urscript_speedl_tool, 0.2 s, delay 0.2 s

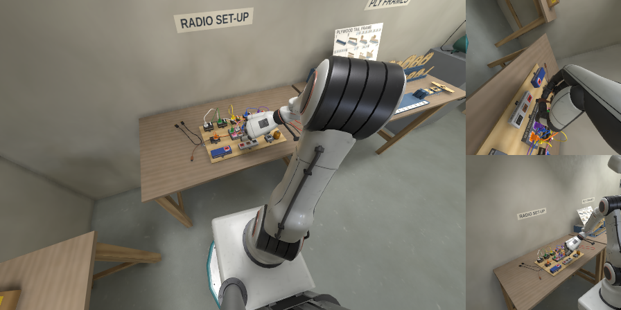R 89 613 560, -22 86 47, -93 -3 -38, 0, tips 25 51 154, 27 80 157, 10 64 89, -15 61 79, -32 59 72. Base. Camera 715, 0 81 58, 100 0 0

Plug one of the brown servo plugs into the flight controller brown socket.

speedl(in_tool([-0.002, -0.006, 0.067, 0.00, -0.68, 0.20]), a=5)
rq_move(254)
set_thumb([0.002, 0.007, -0.005])
set_index([0.001, -0.005, -0.003])
set_middle([0.000, 0.000, 0.000])
set_ring([0.000, 0.000, 0.000])
set_little([0.001, 0.006, -0.001])
set_base([0.000, 0.000, 0.00])
